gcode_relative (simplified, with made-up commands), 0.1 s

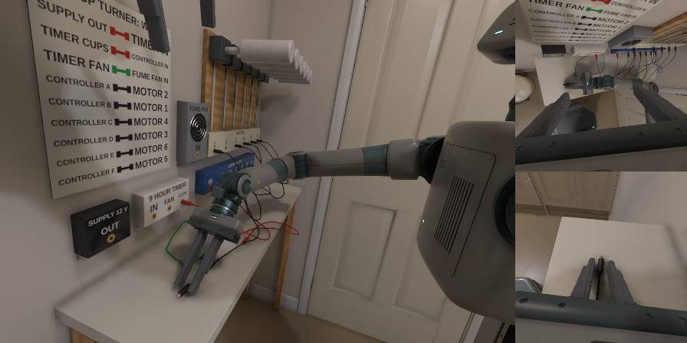R 594 140 18, 6 71 -71, 100 -9 0, 26. L 593 164 514, 18 -49 -85, 0 -87 50, 128. Base. Camera 336 510 403, 31 -92 -25, -93 -34 10

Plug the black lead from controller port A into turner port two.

T1 G91 G1 X-0.3 Y0.9 Z-0.2 A-0.1 B0.1 C-0.5 S0.0
